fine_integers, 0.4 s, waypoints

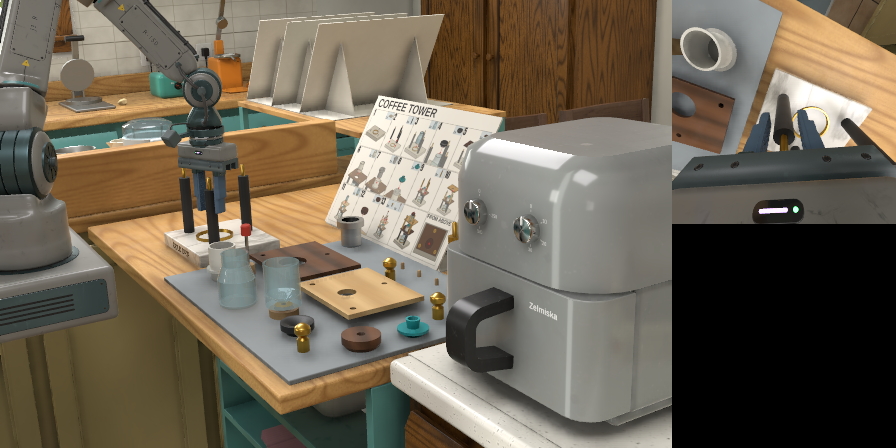R 417 82 1003, -1 1 -100, -47 88 1, 34. Base. Camera -154 -1482 1422, 46 85 -27, 87 -48 -5
41730,8152,100255,7541,-30380,-145,3405,0,0,0

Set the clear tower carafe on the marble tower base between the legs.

41645,7320,108208,8024,-30291,-117,3405,2,0,-5
